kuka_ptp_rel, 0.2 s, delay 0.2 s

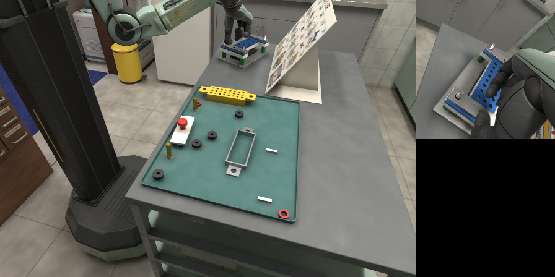R joints -36 13 102 20 -85 -32, 462 383 968, -2 -3 -100, 31 95 -3, 14, tips 23 33 129, 23 80 130, 8 52 89, -13 48 80. Torso joints 768. Camera 703 -604 1370, -24 70 -68, 94 34 1

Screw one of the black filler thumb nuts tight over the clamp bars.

GRIP(21.3)
SET_thumb({thumb_x 0.1, thumb_y -8.1, thumb_z 9.0})
SET_index({index_x 0.0, index_y 10.0, index_z 12.1})
SET_middle({middle_x -1.0, middle_y 1.9, middle_z 13.7})
